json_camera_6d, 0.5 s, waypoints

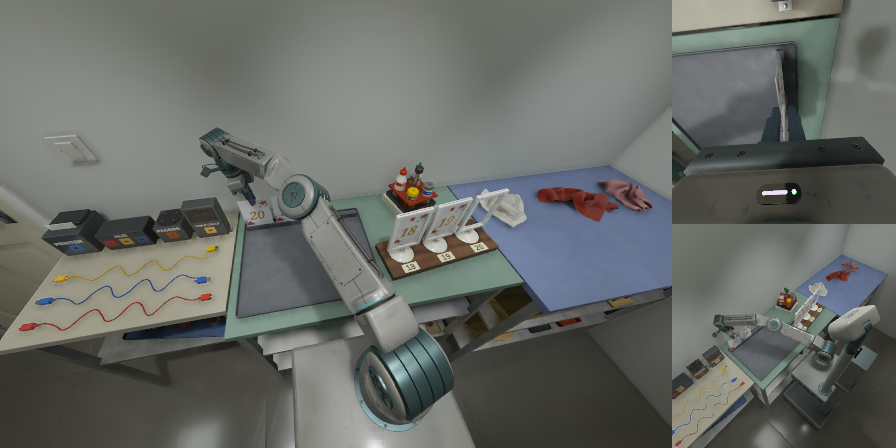R -304 -89 827, 18 64 75, -18 -73 66, 10. Base. Camera 714, 0 -67 -74
{"arm": {"position": [-0.304, -0.089, 0.827], "rotation": [-0.967, 0.253, 0.011, -0.183, -0.729, 0.660], "gripper": 0.010}, "base": [0.000, 0.000, 0.000]}

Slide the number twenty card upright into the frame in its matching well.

{"arm": {"position": [-0.304, -0.102, 0.811], "rotation": [-0.968, 0.252, 0.011, -0.183, -0.730, 0.659], "gripper": 0.000}, "base": [0.000, 0.000, 0.000]}
